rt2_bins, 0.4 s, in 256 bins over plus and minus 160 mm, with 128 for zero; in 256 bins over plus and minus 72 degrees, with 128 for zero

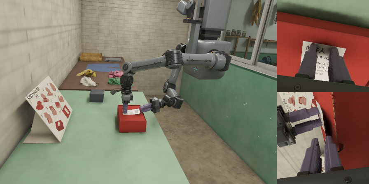R 489 119 102, 97 12 -20, -21 3 -98, 12. L 602 104 93, 0 0 -100, -15 -99 0, 24. Base. Camera 896 1274 643, -29 -90 -32, -96 28 7

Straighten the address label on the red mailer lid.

0 120 129 128 128 128 128 222 128 128 128 128 128 128 189 128 128 128
